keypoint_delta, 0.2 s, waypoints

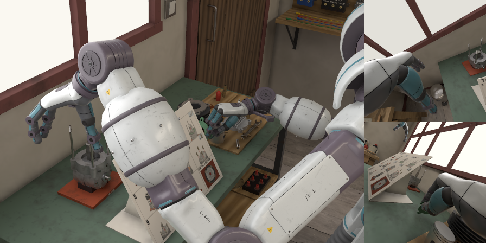R 135 955 1516, -59 76 -27, -73 -65 -22, 0, tips 21 50 152, 26 65 155, 9 55 79. L -240 598 909, 0 100 0, 95 0 -31, 119, tips 21 14 152, 30 -130 154, 6 -130 154. Base. Camera 1038, 2 51 86, 100 -3 0

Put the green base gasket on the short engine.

R465497491500500500500500500t504514495i502485494m500501500 L500500500 B500500500
